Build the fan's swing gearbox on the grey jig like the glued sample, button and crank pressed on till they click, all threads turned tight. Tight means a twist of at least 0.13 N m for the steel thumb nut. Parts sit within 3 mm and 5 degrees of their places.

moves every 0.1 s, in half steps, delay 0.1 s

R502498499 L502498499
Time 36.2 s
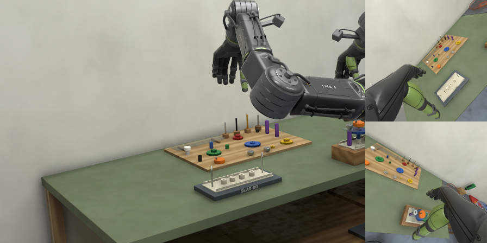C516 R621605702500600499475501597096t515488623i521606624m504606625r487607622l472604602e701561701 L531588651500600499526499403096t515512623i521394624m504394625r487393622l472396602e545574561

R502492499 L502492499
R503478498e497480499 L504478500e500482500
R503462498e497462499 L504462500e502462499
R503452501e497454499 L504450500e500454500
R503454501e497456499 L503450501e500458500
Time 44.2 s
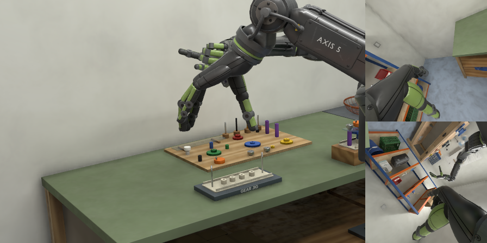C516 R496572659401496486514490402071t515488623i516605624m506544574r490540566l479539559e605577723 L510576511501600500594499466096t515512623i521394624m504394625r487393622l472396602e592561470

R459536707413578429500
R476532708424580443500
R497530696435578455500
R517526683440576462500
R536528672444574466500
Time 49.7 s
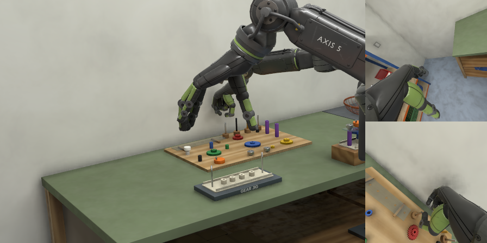C516 R532649784500600500438500579010t517529606i518565608m506544574r490540566l478540559e610587725 L510576511501600500594499466096t515512623i521394624m504394625r487393622l472396602e593560470

R504530500
R502526499
R499518498
R502510499
hold
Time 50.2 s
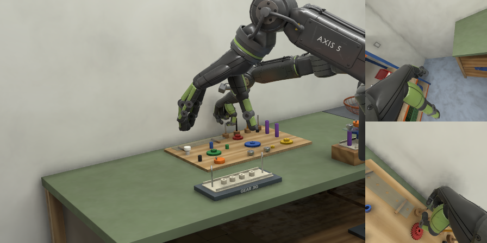C516 R533657784500600500438500579010t517529606i518565608m506544574r490540566l478540559e609590724 L510576511501600500594499466096t515512623i521394624m504394625r487393622l472396602e593561470

hold
hold
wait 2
R502498499t500505500i500495500
hold
Ri501495500
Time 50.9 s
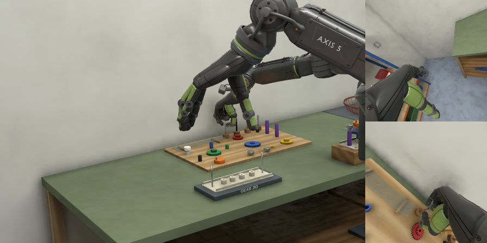C516 R533657784500600500438500579004t517533606i518561608m506544574r490540566l478540559e609590724 L510576511501600500594499466096t515512623i521394624m504394625r487393622l472396602e593560470

Ri501495500
Rt500501500i501495500
Rt500497500i500495500
Rt500496500i500495500
Ri500495500
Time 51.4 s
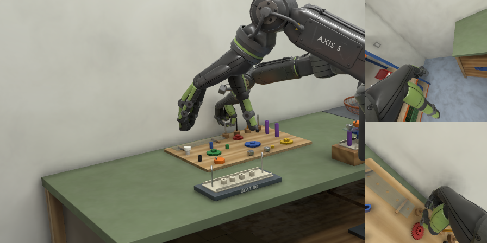C516 R533657784500600500438500579002t517532606i519555608m506543574r490540566l478540559e609590724 L510576511501600500594499466096t515512623i521394624m504394625r487393622l472396602e593560470

Rt500502500i500499499m500500499r500500499
Rt500504500i500497499m500501500r500501500
Rt500505500m500500501
Rt500505500m500500501
Rt500501499i500499499m500500499
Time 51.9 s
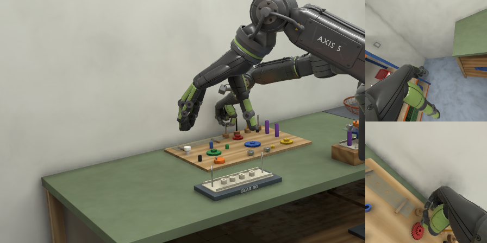C516 R533657784500600500438500579000t517535607i519553608m506543574r490541566l478540559e609590724 L510576511501600500594499466096t515512623i521394624m504394625r487393622l472396602e593560470

Rt501501498i501498498m500500497r500500497l501500498
R502490499
R502474499t501503499i501497499m500500497r500500497l500500497
R502452496i500497499m500500497r500500497
R501432490500498500500
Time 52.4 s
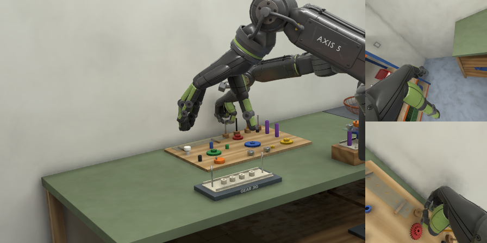C516 R533652784500600500438500579000t518535606i520552608m506544570r490541563l478540556e611588725 L510576511501600500594499466096t515512623i521394624m504394625r487393622l472396602e593560470

R500422472500496500500
R498426443499492498500e541458513
R496440416499490498500
R494460401500488500500
R492478395500486500500t500502499m500500499r500501499l501501499
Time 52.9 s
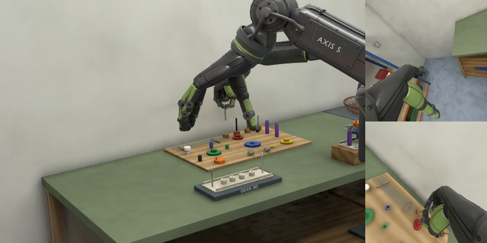C516 R531635767500600501433500574000t518535606i519552608m506544569r490541561l478540556e621579728 L511575511501600500594499466096t515512623i521394624m504394625r487393622l472396602e592561470

R493492392499486498500
R493498392497486499500
R490500391498486501500
R491500393500486500500e498496501
R493498392500486500500e490494499
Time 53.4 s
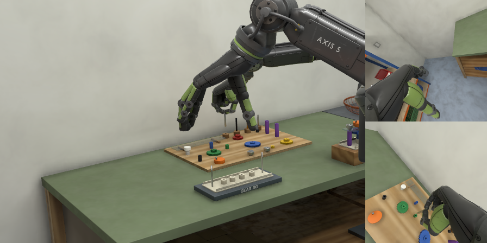C516 R529635738500600501424500565000t518535606i519552608m506544568r490541561l479541555e624579728 L510576511501600500594499466096t515512623i521394624m504394625r487393622l472396602e592561470

R492498390497486499500e485494495
R493500392497486499500e476498496
R491498393500486500500e472500496
R491498393500486500500e463500492
R491498393500486500500e456498489
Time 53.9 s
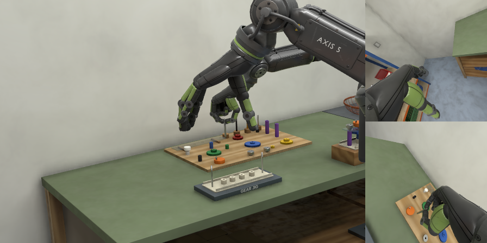C516 R526634709500600500416500554000t518535606i519552608m506544568r490541561l479541555e617579727 L510576511501600500594499466096t515512623i521394624m504394625r487393622l472396602e592561470

R493500392499486498500e453500488
R493498392499486498500e446502484
R494498394498486501500e443500479
R494506401498486501500e444502478
R494518413500488500500e444510473
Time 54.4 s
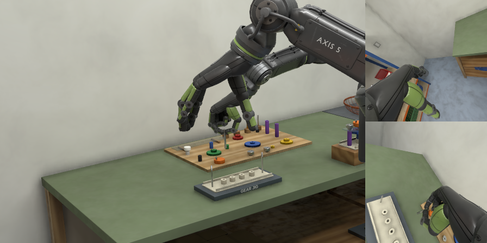C516 R524635680500600500410500543000t518535606i519552608m506544568r490541561l479541555e603579722 L510576510501600500594499466096t515512623i521394624m504394625r487393622l472396602e592561470

R496528439500492500500e456512477
R500534469
R503528493
R504514502
hold
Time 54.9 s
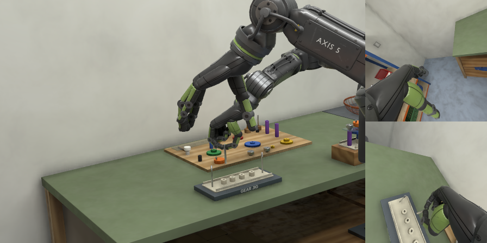C516 R523642672500600500408500540000t518535606i519552608m506544568r490541561l479541555e597582719 L510576511501600500594499466096t515512623i521394624m504394625r487393622l472396602e592561470

hold
hold
hold
hold
R504496502
hold
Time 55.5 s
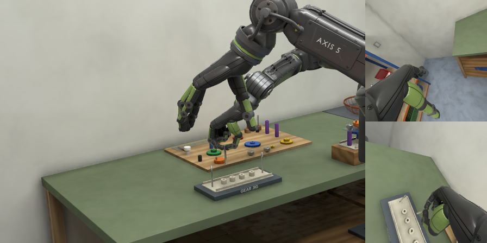C516 R523642672500600500408500540000t518535606i519552608m506544568r490541561l479541555e597582719 L510576510501600500594499466096t515512623i521394624m504394625r487393622l472396602e592561470

hold
hold
R509506495
R514514489
R518520484
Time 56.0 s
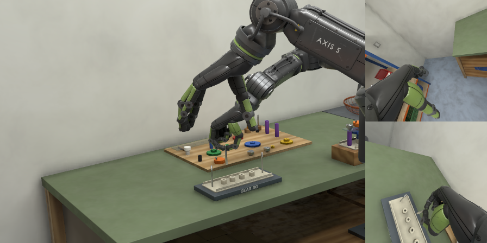C516 R525644671500600500408500540000t518535606i519552608m506544568r490541561l479541555e597583719 L510576510501600500594499466096t515512623i521394624m504394625r487393622l472396602e592561470

R518522484
R514526489
R510528494
R505524497
R502518499
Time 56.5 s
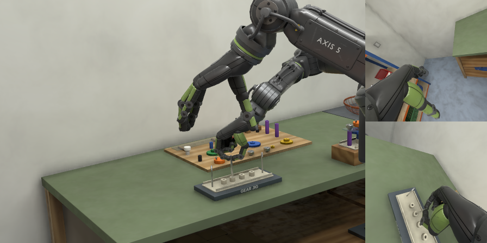C516 R527651668500600500408500540000t518535606i519552608m506544568r490541561l479541555e596587718 L510576510501600500594499466096t515512623i521394624m504394625r487393622l472396602e592561470

R503508501
R503502501
hold
hold
R503506501t500504498i501495497m500500499r500500499l500500499
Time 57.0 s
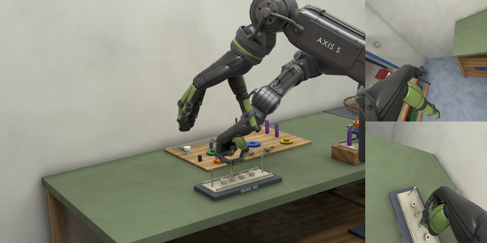C516 R527652668500600500408500540000t518535606i519552608m506544568r490541561l479541555e596588718 L510576510501600500594499466096t515512623i521394624m504394625r487393622l472396602e592561470

R503514501m500500497r500501498l500500498
R503512501t500505498r500501497
Ri501495497m500500497l500501498
Rm500501498r500501498l500501498
hold
Rt500503499i501496498
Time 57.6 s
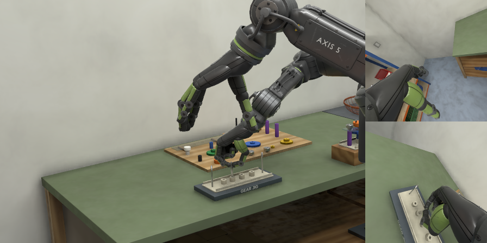C516 R527654667500600500408500540000t517535606i519552608m507545564r490543557l478542552e596589718 L510576510501600500594499466096t515512623i521394624m504394625r487393622l472396602e592561470

Rt500501499i500499499
R502498503t500499500i500501500m500499501r500499501l500500501
Rt500497500i499503500
Rt500494500i499505500
Rt500490501i499513500m500501503r500499504l500500501
Rt500494500i499510500m500500504r500499504l501497503
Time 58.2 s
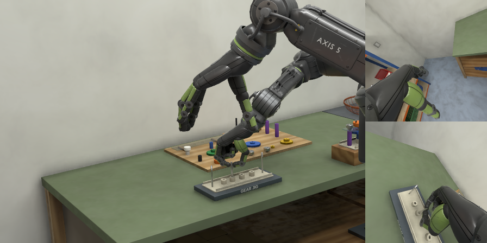C516 R527654668500600500408500540004t517531606i519556608m507544565r490542558l478542552e596589718 L510576510501600500594499466096t515512623i521394624m504394625r487393622l472396602e592561470

Rt501500500m500500506l501498504
Rt500503500m500500506r500500502l500499503
Rt500503500m500500505r500500502l500500502
R503494501l500500502
R503476501r500500502
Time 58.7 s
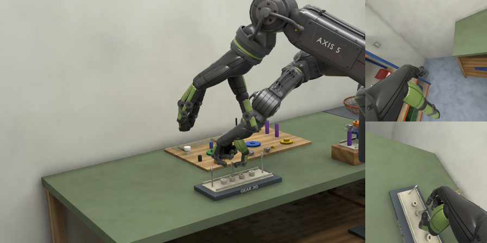C516 R527654668500600500408500540010t517529606i518565608m507544573r490541563l478540557e596589718 L510576510501600500594499466096t515512623i521394624m504394625r487393622l472396602e592561470

R503452501r499500502l500500502e499472503
R503428505e503458505
R508416516500502500500e517456513
R513436553500508500500r500499501l501500501e542468524
R519466589500514500500e564480532
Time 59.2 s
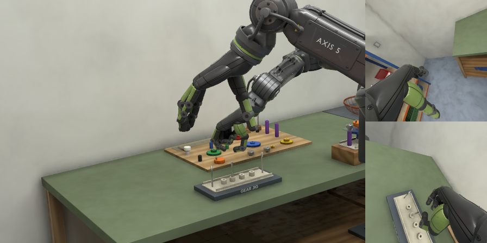C516 R528638670500600500409499541009t517529606i518565608m507544574r490541565l478539559e600580721 L510576510501600500594499466096t515512623i521394624m504394625r487393622l472396602e592561470

R522488610500516500500
R524496614500518500500
R523498612500518500500
R525498611500516500500
R527498610500516500500e567498514
